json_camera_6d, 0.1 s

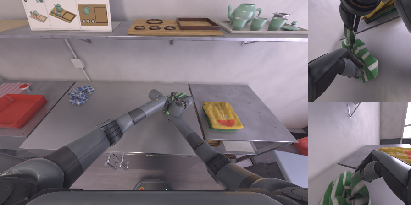R 241 -33 809, 3 -14 99, 97 -24 -6, 0, tips 16 41 124, 24 50 125, 6 51 126, -13 47 121. L 96 51 835, -3 66 75, -80 43 -42, 0, tips 16 -39 125, 24 -54 126, 6 -53 127, -13 -48 121. Base. Head 0 49. Camera 685, 0 -66 -75
{"right": {"position": [0.241, -0.033, 0.809], "rotation": [-0.243, -0.961, -0.130, 0.970, -0.237, -0.064], "gripper": 0.000, "thumb": [0.016, 0.041, 0.124], "index": [0.024, 0.050, 0.125], "middle": [0.006, 0.051, 0.126], "ring": [-0.013, 0.047, 0.121]}, "left": {"position": [0.096, 0.051, 0.835], "rotation": [0.602, 0.608, -0.518, -0.798, 0.434, -0.418], "gripper": 0.000, "thumb": [0.016, -0.039, 0.125], "index": [0.024, -0.054, 0.126], "middle": [0.006, -0.053, 0.127], "ring": [-0.013, -0.048, 0.121]}, "base": [0.000, 0.000, 0.000], "head": [0.000, 0.849]}

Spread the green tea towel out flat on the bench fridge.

{"right": {"position": [0.242, -0.034, 0.802], "rotation": [-0.243, -0.961, -0.130, 0.969, -0.237, -0.065], "gripper": 0.000, "thumb": [0.022, 0.077, 0.105], "index": [0.022, 0.028, 0.113], "middle": [0.006, 0.038, 0.119], "ring": [-0.013, 0.047, 0.120]}, "left": {"position": [0.092, 0.048, 0.825], "rotation": [0.602, 0.607, -0.518, -0.798, 0.434, -0.418], "gripper": 0.000, "thumb": [0.022, -0.081, 0.104], "index": [0.022, -0.030, 0.115], "middle": [0.006, -0.039, 0.119], "ring": [-0.012, -0.048, 0.121]}, "base": [0.000, 0.000, 0.000], "head": [-0.002, 0.849]}
